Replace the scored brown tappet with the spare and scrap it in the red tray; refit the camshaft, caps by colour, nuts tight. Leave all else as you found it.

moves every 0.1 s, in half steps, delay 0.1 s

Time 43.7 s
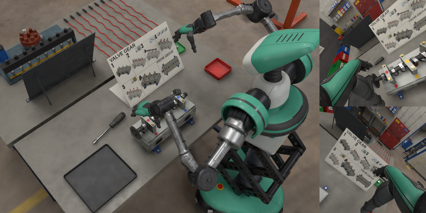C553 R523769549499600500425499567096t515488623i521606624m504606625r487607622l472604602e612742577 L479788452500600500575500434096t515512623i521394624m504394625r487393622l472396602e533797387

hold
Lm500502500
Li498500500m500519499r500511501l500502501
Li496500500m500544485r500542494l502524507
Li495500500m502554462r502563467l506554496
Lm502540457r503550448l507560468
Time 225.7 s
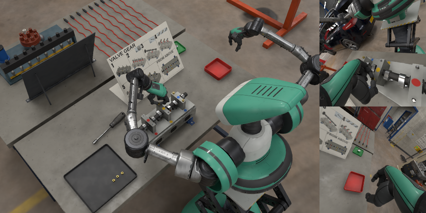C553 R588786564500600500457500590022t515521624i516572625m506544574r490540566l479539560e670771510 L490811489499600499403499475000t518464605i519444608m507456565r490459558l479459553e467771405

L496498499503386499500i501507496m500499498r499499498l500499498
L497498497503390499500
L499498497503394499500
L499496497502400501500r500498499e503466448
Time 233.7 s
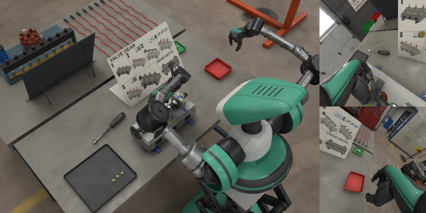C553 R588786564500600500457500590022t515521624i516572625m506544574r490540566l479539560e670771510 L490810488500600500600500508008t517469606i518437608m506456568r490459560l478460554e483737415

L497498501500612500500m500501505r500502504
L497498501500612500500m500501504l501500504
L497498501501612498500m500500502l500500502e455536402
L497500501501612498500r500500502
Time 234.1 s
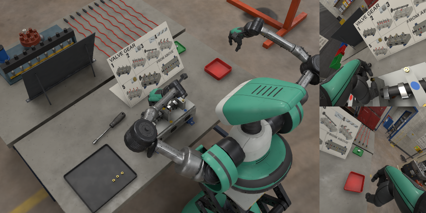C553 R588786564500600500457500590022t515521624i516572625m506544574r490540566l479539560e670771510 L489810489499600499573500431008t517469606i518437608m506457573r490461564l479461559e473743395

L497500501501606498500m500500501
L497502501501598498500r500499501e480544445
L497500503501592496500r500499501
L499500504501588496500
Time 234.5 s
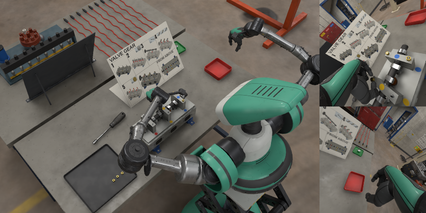C553 R588786564500600500457500590022t515521624i516572625m506544574r490540566l479539560e670771510 L489810489499600499506499400007t517469606i518437608m506457574r490460566l478461559e468752383

L499498504501586498500e482556502
Re501498498 L499500502501590498500e483574523
L500502500499598497500
L500504500499606497500
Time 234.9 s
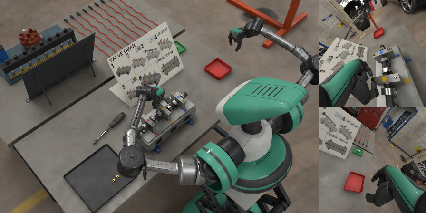C553 R588786564500600500457500590022t515521624i516572625m506544574r490540566l479539560e670771510 L489810489498600500442499418007t517469606i518437608m506457574r490460566l478461559e465765388

L503500503499610497500
L506500502499612497500t500495501i500505500
L504500500499614497500e527508604
L504500500498614499500t500496500i501506500
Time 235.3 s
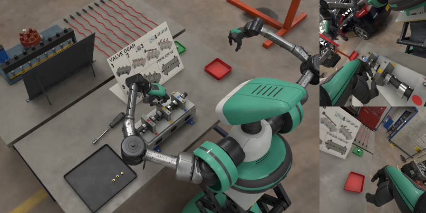C553 R588786564500600500457500591022t515521624i516572625m506544574r490540566l479539560e670771510 L490810489499600501403499477004t517467607i518439608m506457574r490460566l478461559e466769402

L504498500497614501500i501506500
L504498500497592501500t500502499i500502499e542496582
L503498499497548501500t500499498i500503497m500500498r500500498l500500499
L501498498497514501500t501495496i501505495m500500497r500500497l501500497
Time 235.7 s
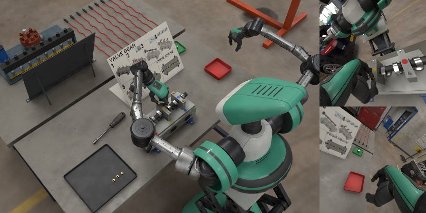C553 R588786565500600500457500590022t515521624i516572625m506544574r490540566l479539560e670771510 L491810489500600501412499548001t517466606i518443608m506457574r490460566l478461559e475769422

L499498497t501494496i501506496m500500497r500500497
Lt501493497i501507497m500500497r500500497l501499497
Lm500500497r500500497
L501498498500494500500m500500497r500500497l500500498
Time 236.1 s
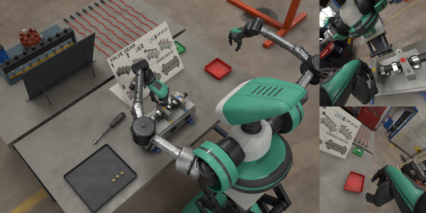C553 R588786564500600500457500590022t515521624i516572625m506544574r490540566l479539560e670771510 L491810489500600500413500549000t518465605i519444607m506456570r490460562l479460555e476769423

L498500499500458500500m500500497r500500497l500500498
L496500500500416500500m500500497l500500498e464500435
L496498499500392500500m500500497r500499497l500499498
L496498499500386500500e461494398
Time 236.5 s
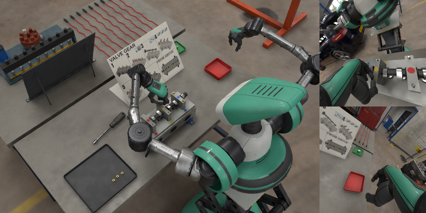C553 R588786564500600500457500590022t515521624i516572625m506544574r490540566l479539560e670771510 L490810489499600500400499510000t518465605i519444608m507456566r490460559l479460553e472769416

L496498499502386501500m500499497l500499498
L496498499503386499500t501493497i501508496r499499499
L499496497503390499500e489480408
L499496497503394499500
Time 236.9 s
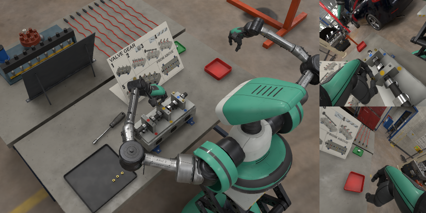C553 R588786564500600500457500590022t515521624i516572625m506544574r490540566l479539560e670771510 L489810489499600499433499426000t517464605i519444608m507455563r490459557l478459551e465767391

L499498497503400499500r500498499e503464446
L501498498502404501500
L501496498502404501500
L503496499502404501500
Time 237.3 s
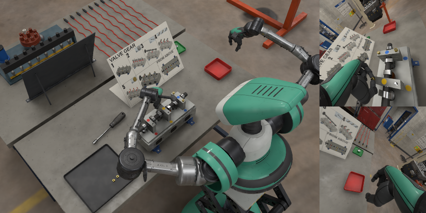C553 R588786564500600500457500590022t515521624i516572625m506544574r490540566l479539560e670771510 L489810489500600500499500400000t517464606i519445608m507455563r490457556l478459551e466759383

L503496499499404502500e510460529
L503498499499398502500
L504498500499392502500e521458576
L504496500501388503500
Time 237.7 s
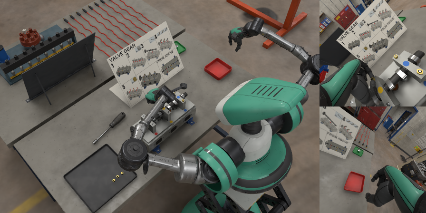C553 R588786564500600500457500590022t515521624i516572625m506544574r490540566l479539560e670771510 L489810488501600500568499426000t517464606i519445608m507455563r490457556l478459551e469752393

L504496500499386504500e538464604
L504498501499386504500
L506498502499386504500e546486600
L506498502497386501500e561468589
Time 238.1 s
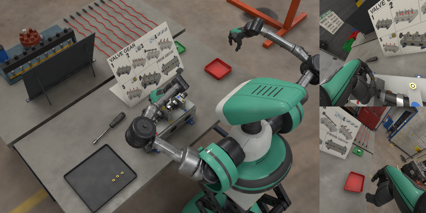C553 R588786564500600500457500590022t515521624i516572625m506544574r490540566l479539560e670771510 L490810488500600501600500501000t516464606i519445608m507455563r490457556l478459551e477747413

L504498501497386501500t502494498i501506496e576454582
L504498501499386502500t501498499i501502499e563478571
L503496503499392502500t500501500i500499500
L503498503500428500500t500502500i500499500
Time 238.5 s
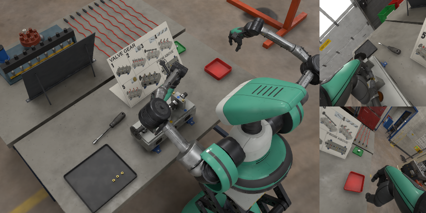C553 R588786564500600500457500591022t515521624i516572625m506544574r490540566l479539560e670771510 L490810488500600501567500574000t516465606i519443609m507455563r490457556l478459551e489743427

L502500501498476499500t500503500i500499499
L501500498498534499500t500503500i500499499e500486489
L501498498500580500500t500505501i499495500m500500501r500501501l500500501
L499496497500602500500t501502501i499494500m500501505r500502504l500501503
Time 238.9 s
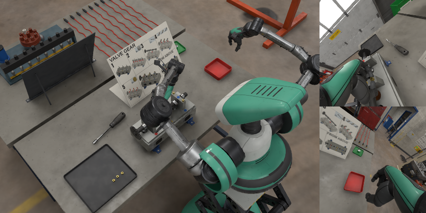C553 R588786565500600500457500590022t515521624i516572625m506544574r490540566l479539560e670771510 L490810488500600500579500562006t516469606i518440608m507455563r490457556l478459551e488741425

L496498499500606500500i499496500m500502507r500501503e471476436
L496500500500606500500m500501507r500501506l501502505
L497500501500606500500i500501500m500500506r500501505l500500504e462492419
L497498501500606500500r500500504l500500503
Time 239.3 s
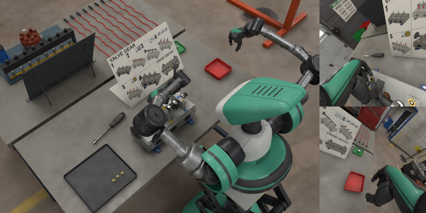C553 R588786564500600500457500590022t515521624i516572625m506544574r490540566l479539560e670771510 L490810488500600500599500487008t517469607i518436608m507457572r490459563l478460556e481738410

L498498499501606498500r500500502l500500502
L498500499501606498500m500499501r500500502e459532405
L497500501501606498500l501500501
L497500501501602498500l501500501e471542423
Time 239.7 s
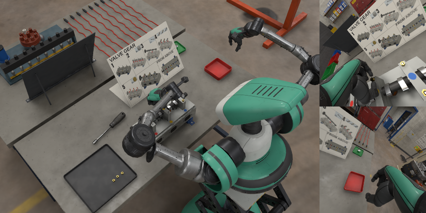C553 R588786564500600500457500590022t515521624i516572625m506544574r490540566l479539560e670771510 L489810489499600499560500420007t517469607i518437608m507456574r490459565l478460558e472744392

L497500501503598499500
L497498503503594499500
L497500503501590496500
L499500504501590496500t501496500i501505500e482558502
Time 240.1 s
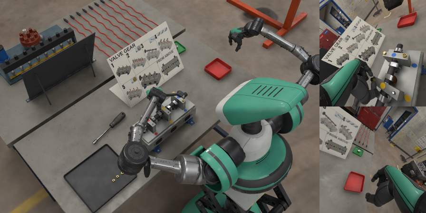C553 R588786564500600500457500590022t515521624i516572625m506544574r490540566l479539560e670771510 L489810489498600500494500400007t517469607i518437608m507456574r490459566l479460559e467753383

Re500500500 L499502504501592498500t501495500e482574521
L499502502499596497500t500496500i500505500
L500502500497600497500t499502500i500505500
L504500501499594497500t500502499i500501499
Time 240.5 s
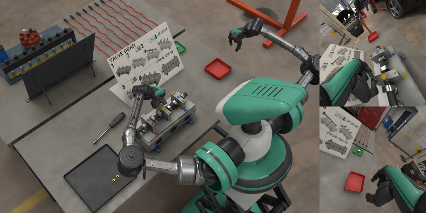C553 R588786564500600500457500590022t515521624i516572625m506544574r490540566l479539560e670771510 L489810489498600500430499428002t517466607i518442609m507456574r490459566l479460559e465765391

L504502501500558496500t500499498i501503497m500500499
L502500501499522497500t501494497i501505496m500500497r500500497l500500497
Lt501492497i502507497
Li501506497m500500497r500500497
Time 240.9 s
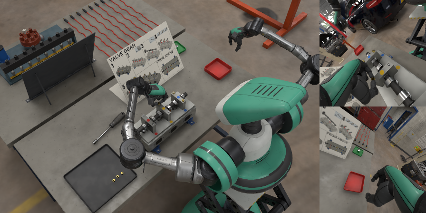C553 R588786564500600500457500590022t515521624i516572625m506544574r490540566l479539560e670771510 L490810489500600500414500449000t518465606i519444607m507456571r490459563l479460557e466768397

L501498498500490500500i501507497m500500497r500500497l501499498
L499500497500460500500m500500497l501499498
L499500497500430500500i501506497m500500497r500500497l500499498e496480443
L497498497500414500500t500495498m500500497l500500498
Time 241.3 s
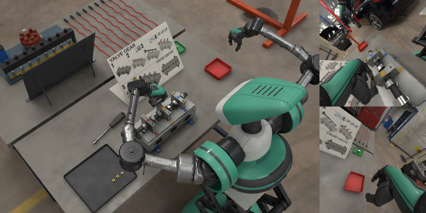C553 R588786565500600500457500590022t515521624i516572625m506544574r490540566l479539560e670771510 L489810489499600500431500428000t518465606i519444607m507456568r490459560l479459554e465766391

L499498497500412500500i501505498m500500497r500499497l500500498
L499498497500412500500m500500497l500499498
L501498498502412501500m500500497r500499498
L501498498502412501500m500499498l500499499
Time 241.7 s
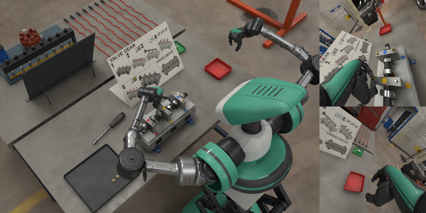C553 R588786564500600500457500590022t515521624i516572625m506544574r490540566l479539560e670771510 L489810489500600500489500401000t517465606i519444608m507456564r490458557l478458552e466760383

L503498497500414500500r499499499e510464514
L503498497499414502500
L503498499499412502500
L504498500499412502500e517462562
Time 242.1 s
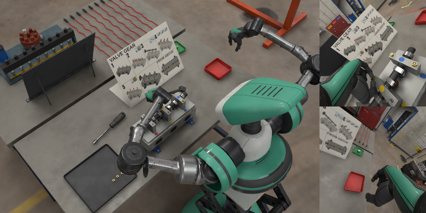C553 R588786564500600500457500590022t515521624i516572625m506544574r490540566l479539560e670771510 L489810488500600500551500414001t517465606i519444608m507455563r490458557l478458551e468754388

L504498500499412502500
L504498500499412502500
L504498500499412502500t502496498r500499499e531474582
L504498500497412501500
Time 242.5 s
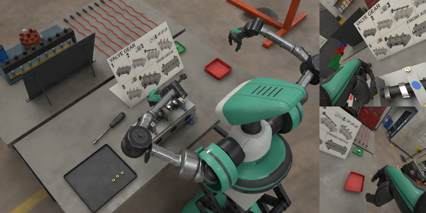C553 R588786564500600500457500590022t515521624i516572625m506544574r490540566l479539560e670771510 L489810488500600501592500462001t516465606i519444608m507455563r490457556l478458551e473747403

L506498502497412501500
L506500502499412502500e540488575
L506500502499412502500t502495498i501507496e555468570
L504500501497412501500e562460562
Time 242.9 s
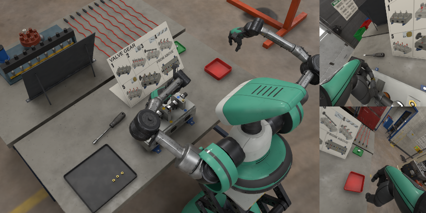C553 R588786564500600500457500590022t515521624i516572625m506544574r490540566l479539560e670771510 L490810488500600501597500526000t517465606i519444608m507455563r490457556l478458551e481744418

L504498501498412499500e556476557
L503498503500412500500
L503498503500420500500
L503500503500452500500
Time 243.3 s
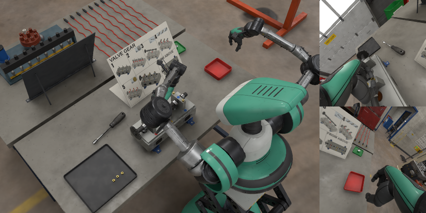C553 R588786564500600500457500591022t515521624i516572625m506544574r490540566l479539560e670771510 L490810488499600501568500573000t518465606i519444608m507455563r490457556l478458551e489741426

L501500503
hold
hold
L501496503498500499500
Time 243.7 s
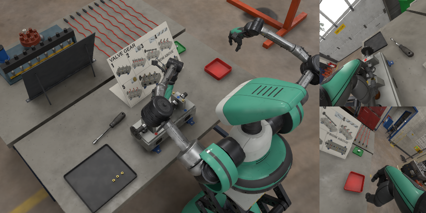C553 R588786564500600500457500590022t515521624i516572625m506544574r490540566l479539560e670771510 L491810488499600501557500582000t518465606i519444608m507455563r490457556l478458551e489744429

L501492503
L501484503
L500478500e506486496
L498474493
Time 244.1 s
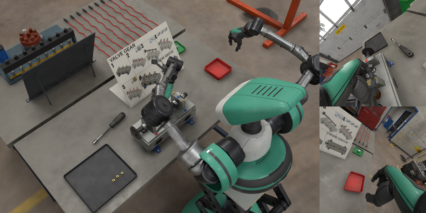C553 R588786564500600500457500590022t515521624i516572625m506544574r490540566l479539560e670771510 L490807488499600500557500582000t518465606i519445608m507455563r490457556l478458551e490742429

L491472484500502500500
L475476463500516500500e491464456
L460484442500534500500e479454426
L448492423501546498500e462466401
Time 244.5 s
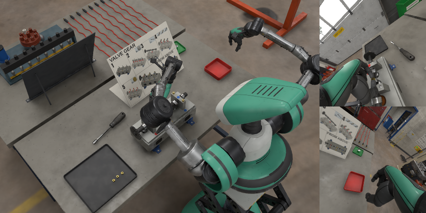C553 R588786565500600500457500590022t515521624i516572625m506544574r490540566l479539560e670771510 L485802481499600500567500574000t518465606i519445608m507455563r490457556l478458551e488735419

L443496412499552497500e452482382
L441500407498554499500
L440498409499556502500
L442500410500556500500
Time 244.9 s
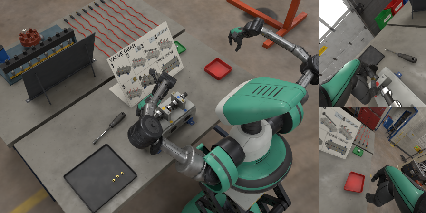C553 R588786564500600500457500590022t515521624i516572625m506544574r490540566l479539560e670771510 L472802462500600501591500542000t518465606i519445608m507455563r490457556l478458551e477735391

L442498410498556499500e466568346
L441500412498556499500e471608344
L440502414500556500500e488636348
L441506412501554503500e515646356
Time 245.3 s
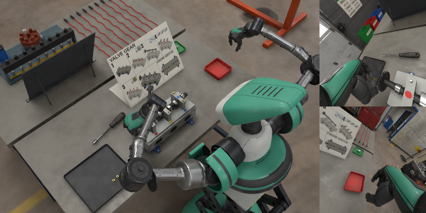C553 R588786564500600500457500590022t515521624i516572625m506544574r490540566l479539560e670771510 L459802443501600501600499501000t518465606i519445608m507455563r490457556l478458551e471756358

L440512409499554502500
L443526412499554502500
L445538420500556500500
L450556428500556500500e580608434
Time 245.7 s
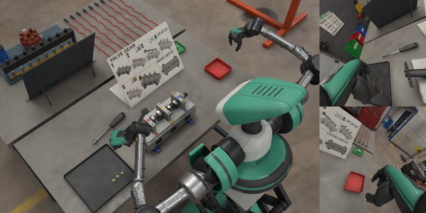C553 R588786564500600500457500590022t515521624i516572625m506544574r490540566l479539560e670771510 L447807425500600501592500461000t518465606i519445608m507455563r490457556l478458551e484784334

L454568434499556502500e578590452
L459578440499550502500e568566466
L463582445499542502500e557546474
L466582449502526501500t499495498e548532480
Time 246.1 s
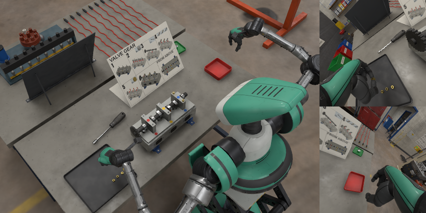C553 R588786564500600500457500590022t515521624i516572625m506544574r490540566l479539560e670771510 L438821413500600500574500433000t518465606i519445608m507455563r490457556l478458551e495797327

L470580455e537524488
L474572460e529516490
L481564470e519510494
L487554482e514510497
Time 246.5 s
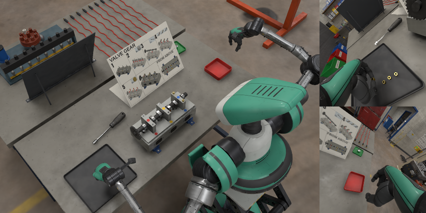C553 R588786564500600500457500590022t515521624i516572625m506544574r490540566l479539560e670771510 L432837404500600501569500427000t517465606i519445608m507455563r490457556l478458551e503802324

L495544492e509508499
L499528497
L500514500
hold
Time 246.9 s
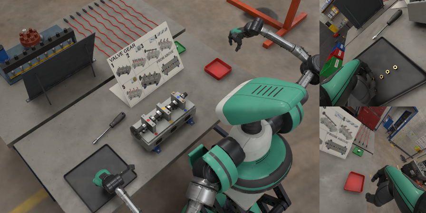C553 R588786564500600500457500590022t515521624i516572625m506544574r490540566l479539560e670771510 L431846402500600501569500428000t517465606i519445608m507455563r490457556l478458551e505804323

hold
hold
L502508501
L500516500
L501518498
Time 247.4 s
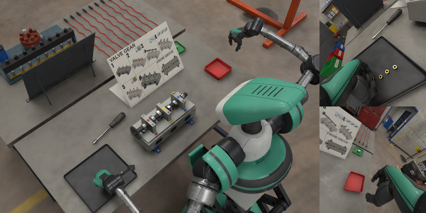C553 R588786564500600500457500590022t515521624i516572625m506544574r490540566l479539560e670771510 L431848402500600500569500428000t517465606i519445608m507455563r490457556l478458551e505804323

L500512500t501496499i501505497
L500506500500504500500t500499500i500502499
L500500500500508500500t500501500i500499500
L500498500500502500500t500501500
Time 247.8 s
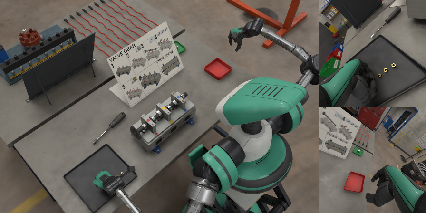C553 R588786564500600500457500590022t515521624i516572625m506544574r490540566l479539560e670771510 L431849402500600500567500426001t517466607i519444608m507455563r490457556l478458551e505803323

L500498500500494500500t500502500i500498500
Lt500503500i500497500
Lt500505501i499494500m500501502r500501501l500501501
Lt500502500m500501506r500500503l500500503
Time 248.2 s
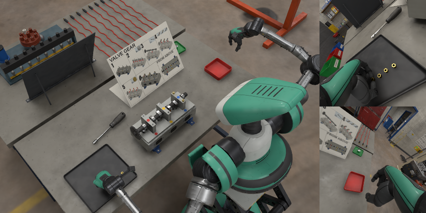C553 R588786564500600500457500590022t515521624i516572625m506544574r490540566l479539560e670771510 L431849402500600501569500427006t517469607i519441608m507455563r490457556l478458551e505803323

Lt500499500m500502507r500501504l500501504
L500496500m500501507r500503504l501503504e501506503
L500478500m499500505r500502505l501502504e499504502
L503454503m499499504r500500504l501501504e496498500
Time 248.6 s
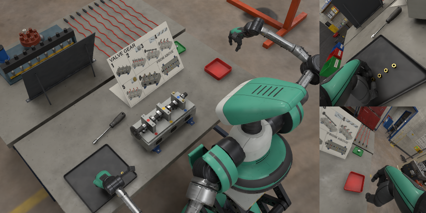C553 R588786564500600500457500590022t515521624i516572625m506544574r490540566l479539560e670771510 L431847402500600501569501427007t517469607i518437608m507457572r490460562l478461556e506804323

L511434511r500499503e490494503
L519418522r500500502e486490503
L530412533e479484505
L538412540498504499500r500501501e471482508
